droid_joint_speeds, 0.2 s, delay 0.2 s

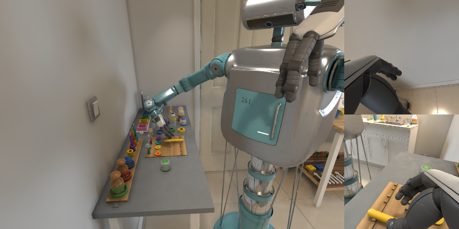R joints -11 66 -2 76 117 -88 -67, 234 -442 71, -48 33 -81, 56 83 0, 38, tips 15 21 124, 24 73 125, 7 73 126. L joints 107 53 -56 121 86 -110 63, 396 231 492, 0 0 -100, -100 0 0, 96, tips 15 12 123, 21 -106 124, 4 -106 125. Torso joints 412. Base. Camera 751 355 570, -52 -77 -37, -82 57 -5

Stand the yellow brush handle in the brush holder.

[0.07, -0.19, -0.15, -0.15, -0.16, 0.03, -0.18, 0.73, -0.001, 0.035, 0.000, 0.000, -0.025, 0.000, -0.001, -0.032, 0.000, 0.00, 0.00, 0.00, 0.00, 0.00, 0.00, 0.00, 0.00, 0.000, 0.000, 0.000, 0.000, 0.000, 0.000, 0.000, 0.000, 0.000, 0.000, 0.000, 0.000, 0.00]
